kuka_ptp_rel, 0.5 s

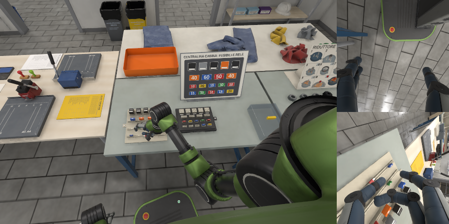R joints -15 2 106 9 -106 -33, 510 -21 894, 40 61 -68, 49 48 72, 7, tips 0 -24 145, 12 23 147, -12 -23 106. L joints 10 -38 111 -12 -108 -16, 129 254 720, 4 2 -100, -99 11 -4, 126, tips 0 75 145, 12 -74 147, -12 -74 147. Torso joints 662. Base. Head -21 56. Camera 97 -25 1655, 52 -20 -83, -35 -94 0

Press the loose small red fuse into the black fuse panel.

R: PTP_REL {A1 -0.07, A2 -0.91, A3 0.86, A4 -2.52, A5 3.24, A6 -16.09}
R: GRIP(7.7)
R: SET_middle({middle_x 0.0, middle_y 1.1, middle_z -5.0})
